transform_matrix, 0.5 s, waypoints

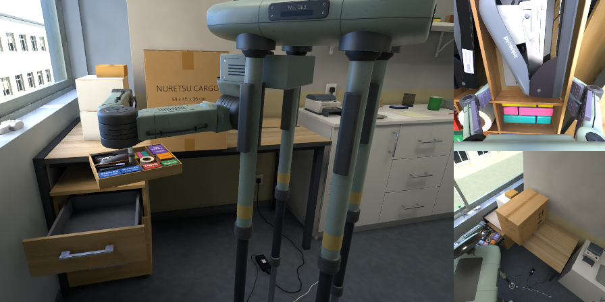R 660 102 783, 4 -2 -100, 91 -42 4, 108. Base. Camera -234 762 1194, 51 -79 -33, -83 -55 2
matrix: 0.420 0.907 0.035 0.660 0.907 -0.420 -0.020 0.102 -0.003 0.040 -0.999 0.783; gripper: 0.108
base: 0.000 0.000 0.000

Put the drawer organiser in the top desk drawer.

matrix: 0.649 0.760 0.018 0.802 0.760 -0.649 -0.018 0.181 -0.002 0.025 -1.000 0.779; gripper: 0.080
